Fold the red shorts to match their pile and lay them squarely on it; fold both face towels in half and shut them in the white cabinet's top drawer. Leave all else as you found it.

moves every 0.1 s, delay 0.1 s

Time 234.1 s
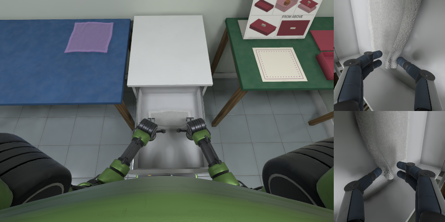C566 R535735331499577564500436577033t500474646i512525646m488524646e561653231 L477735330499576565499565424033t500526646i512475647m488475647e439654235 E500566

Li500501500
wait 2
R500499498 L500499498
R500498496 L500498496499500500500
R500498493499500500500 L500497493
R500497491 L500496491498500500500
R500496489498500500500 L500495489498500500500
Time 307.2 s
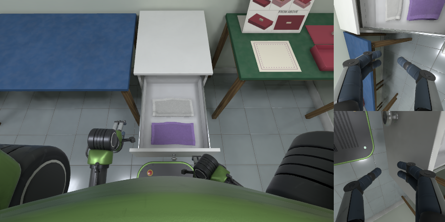C566 R538721270500591542501458591035t500473646i512525647m488525647e599635210 L446685308500572569499569428035t500527645i512475646m488475646e444640196 E500566

R499509500499500500500 L497500500
R499508500 L497500500
R500506500
R500504500
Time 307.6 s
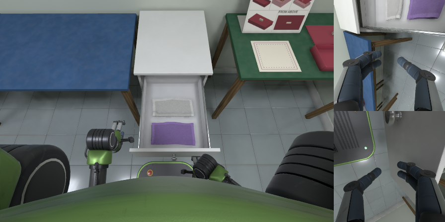C566 R538724270500591541501459591035t500473646i512525647m488525647e598635210 L445685308500572569499569428035t500527645i512475646m488475646e445640196 E500566

hold
hold
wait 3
R500500501 L500500501
hold
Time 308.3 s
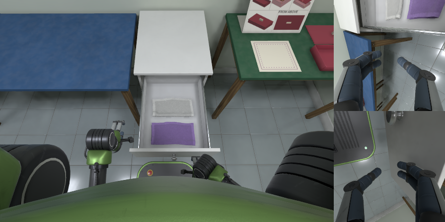C566 R538725270500591541501459591035t500473646i512525647m488525647e598636210 L445685308500572569499569428035t500527645i512475646m488475646e446640196 E500566

hold
L499500501
hold
hold
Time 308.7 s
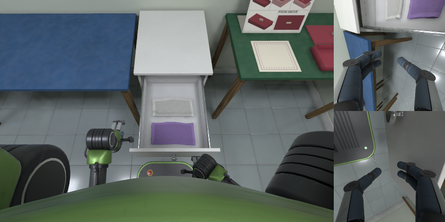C566 R538725270500591541501459591035t500473646i512525647m488525647e598636210 L445685308500572569499569428035t500527645i512475646m488475646e446640196 E500566

R499500500
hold
R499500502
R500500503
R500500505
